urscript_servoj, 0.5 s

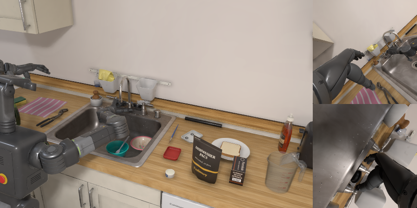R joints 104 27 -109 79 1 -54 20, 773 -183 48, 76 -64 -9, 64 77 0, 85, tips 15 -4 124, 23 97 126, 6 97 126, -10 40 66, -22 39 60. L joints 112 59 -45 124 80 -80 43, 440 175 291, 50 -23 -84, -76 35 -55, 96, tips 15 12 123, 21 -106 124, 4 -106 125, -13 -107 122, -28 -104 102. Torso joints 183. Base. Camera -639 -949 865, 83 33 -45, 38 -92 2
servoj([1.8159, 0.4682, -1.9039, 1.3871, 0.0170, -0.9414, 0.3445]) # right
rq_move(29) # right
set_thumb([0.015, -0.004, 0.124]) # right
set_index([0.023, 0.097, 0.126]) # right
set_middle([0.006, 0.097, 0.126]) # right
set_ring([-0.010, 0.040, 0.066]) # right
set_little([-0.022, 0.039, 0.060]) # right
servoj([1.9560, 1.0229, -0.7833, 2.1569, 1.3912, -1.4022, 0.7509]) # left
rq_move(0) # left
set_thumb([0.015, 0.012, 0.123]) # left
set_index([0.021, -0.106, 0.124]) # left
set_middle([0.004, -0.106, 0.125]) # left
set_ring([-0.013, -0.107, 0.122]) # left
set_little([-0.028, -0.104, 0.102]) # left
set_torso([0.183])
set_base([0.000, 0.000, 0.0000])

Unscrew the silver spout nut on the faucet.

servoj([1.8157, 0.4886, -1.9172, 1.2825, 0.0005, -0.8187, 0.3630]) # right
set_index([0.024, 0.096, 0.126]) # right
set_middle([0.006, 0.096, 0.125]) # right
set_ring([-0.010, 0.040, 0.065]) # right
set_little([-0.021, 0.039, 0.060]) # right
servoj([1.9584, 1.0219, -0.7825, 2.1568, 1.3924, -1.4043, 0.7516]) # left
set_base([0.000, 0.000, -0.0006])
